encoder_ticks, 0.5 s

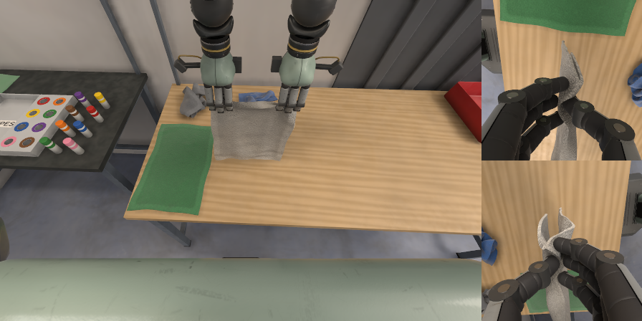R joints 128 22 -121 99 -70 32 -15, 539 -126 1130, 0 0 -100, -100 4 0, 3, tips 0 -11 145, 23 0 145, 0 9 147, -23 1 147. L joints 125 12 -117 92 -70 34 -15, 542 51 1128, 0 0 -100, 100 -5 0, 3, tips 0 10 144, 23 -2 145, 0 -11 147, -23 -2 146. Torso joints 786. Base. Head 0 57. Camera 126 0 1498, 54 0 -84, 0 -100 0
3506,2300,676,3169,1246,2417,1875,3,0,-11,145,23,0,145,0,9,147,-23,1,147,3473,2188,719,3093,1246,2430,1873,3,0,10,144,23,-2,145,0,-11,147,-23,-2,146,786,0,0,2048,2048,2700

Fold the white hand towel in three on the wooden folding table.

3486,2311,680,3200,1259,2385,1900,0,0,0,141,23,-1,144,0,2,145,-23,-4,144,3452,2198,723,3123,1258,2399,1898,0,0,0,140,23,1,144,0,-4,144,-23,4,144,786,0,0,2048,2048,2700
